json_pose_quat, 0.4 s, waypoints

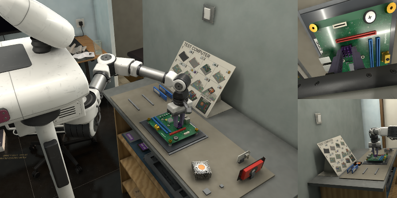R 686 -9 59, 0 0 -100, -100 -1 0, 23. Base. Camera 84 -765 827, 42 72 -55, 86 -50 0
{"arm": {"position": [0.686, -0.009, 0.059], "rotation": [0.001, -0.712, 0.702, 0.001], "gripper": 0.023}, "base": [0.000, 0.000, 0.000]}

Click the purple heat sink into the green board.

{"arm": {"position": [0.685, -0.009, 0.047], "rotation": [0.000, -0.712, 0.702, 0.001], "gripper": 0.000}}
